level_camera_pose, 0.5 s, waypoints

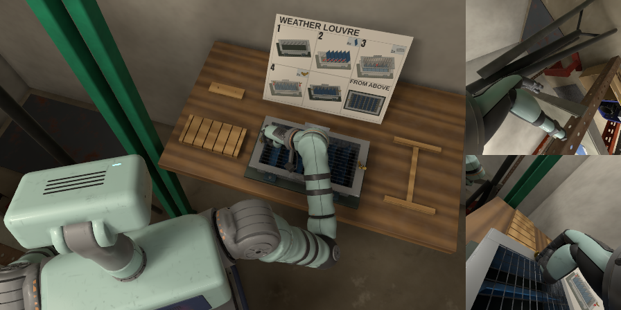R 57 1021 563, -25 94 22, -72 -33 61, 0, tips 18 37 68, 14 41 104, 5 37 63. L -515 1230 378, -58 49 -65, 51 -40 -76, 81, tips 13 10 103, 18 -89 104, 3 -90 105. Base. Camera 1968, -4 89 45, 100 5 0
R514755391475594522428467561000t500500500i500500500m500500500 L371808345442549435551460424081t500500500i500500500m500500500 B500500500

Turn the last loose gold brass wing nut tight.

R509755390t500500499i499501500
